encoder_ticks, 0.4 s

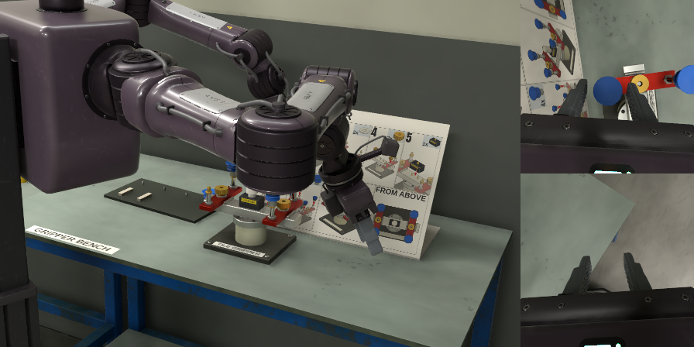R joints 100 96 -99 133 -80 -23 -26, 392 -404 183, 37 -20 -91, -49 -87 0, 43. L joints 101 17 -111 85 -48 15 -95, 544 -53 161, 9 -40 -91, -98 -20 -1, 52. Torso joints 765. Base. Camera -486 -1145 714, 61 71 -35, 77 -64 3
3182,3136,924,3560,1135,1785,1754,43,3201,2239,783,3012,1498,2220,969,52,765,0,0,2048

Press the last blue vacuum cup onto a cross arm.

3182,3136,924,3560,1134,1785,1755,43,3236,2261,810,3043,1462,2225,1014,52,765,0,0,2048
